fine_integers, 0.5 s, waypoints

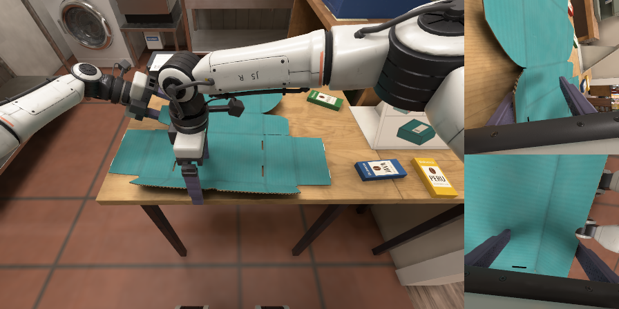R 425 76 24, -5 0 -100, -100 2 5, 126. L 622 125 49, 12 -85 -52, -7 -53 85, 73. Base. Head 0 52. Camera 143 0 462, 62 0 -78, 0 -100 0
42538,7620,2403,21753,-22122,-596,12635,62226,12451,4865,21169,47,1710,7262,0,0,0,7,9017

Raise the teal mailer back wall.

42475,7528,1495,21633,-21851,-1000,12718,61812,12069,5051,20597,-4282,2823,7005,11,-1,0,-3,9014
